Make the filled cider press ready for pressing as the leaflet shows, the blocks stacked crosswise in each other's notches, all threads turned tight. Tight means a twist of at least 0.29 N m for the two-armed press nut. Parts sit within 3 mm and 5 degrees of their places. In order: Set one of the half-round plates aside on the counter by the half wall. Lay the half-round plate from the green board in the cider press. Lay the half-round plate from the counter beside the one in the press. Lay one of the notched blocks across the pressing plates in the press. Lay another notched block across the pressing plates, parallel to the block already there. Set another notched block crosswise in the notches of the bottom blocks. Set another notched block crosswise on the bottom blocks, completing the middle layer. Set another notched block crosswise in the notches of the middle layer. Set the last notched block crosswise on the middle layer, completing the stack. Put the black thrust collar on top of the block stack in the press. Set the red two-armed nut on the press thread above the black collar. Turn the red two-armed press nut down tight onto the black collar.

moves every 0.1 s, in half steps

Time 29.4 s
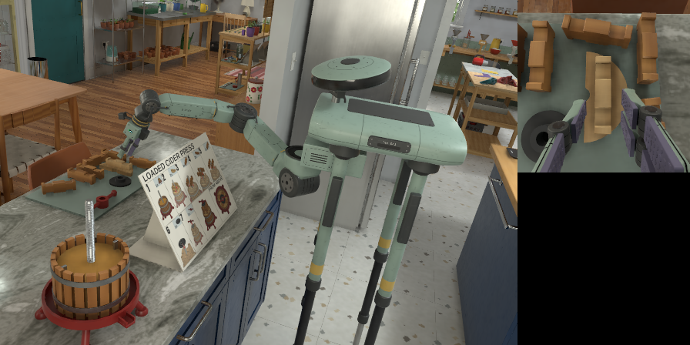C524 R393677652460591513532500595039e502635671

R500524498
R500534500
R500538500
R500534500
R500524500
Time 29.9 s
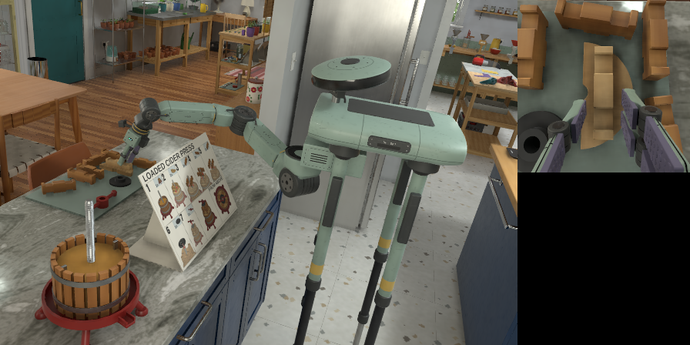C524 R393685651460591513532500595039e503638672

hold
R500504500
hold
R500500500500500500461
hold
hold
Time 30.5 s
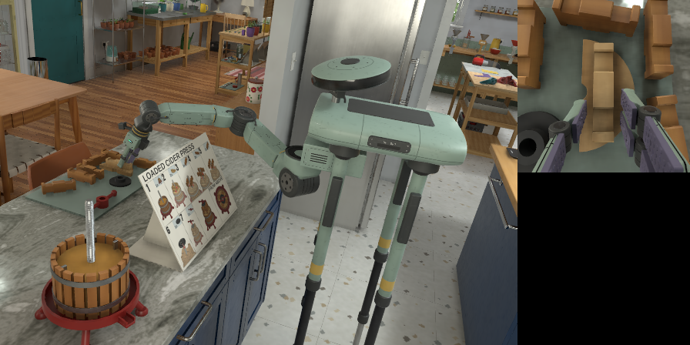C524 R393687651460591513532500595035e503639673

hold
hold
hold
hold
hold
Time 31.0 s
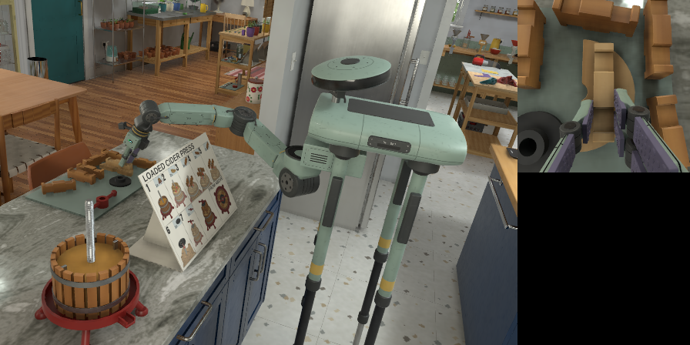C524 R393687651460591513532500595022e503639673

hold
hold
hold
hold
R500480500
R500458498
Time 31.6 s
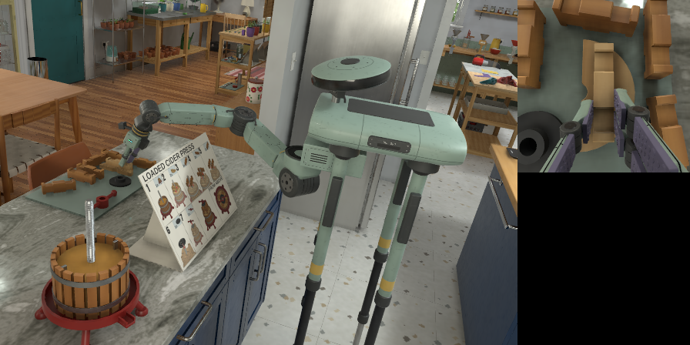C524 R393686651460591513532500595022e503639672

R500438498
R499428494502496502500
R502424480502490502500
R504424462501484504500
R506426444503476507500e497494495
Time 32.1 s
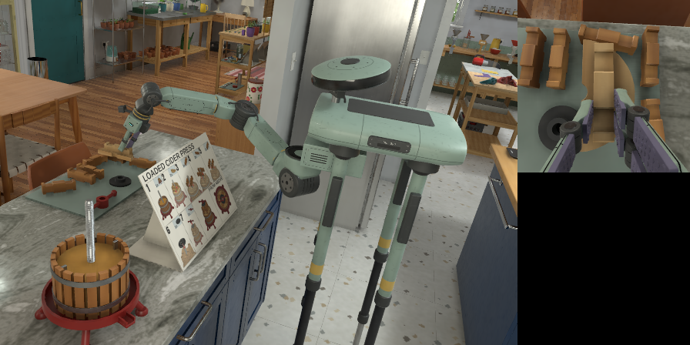C524 R393667647457590511525500597022e503631669

R508426434502472509500e495502497
R509428430500470508500
R507428430500470508500e492492488
R507430432500472508500e485502486
R505440438501478506500e487498485
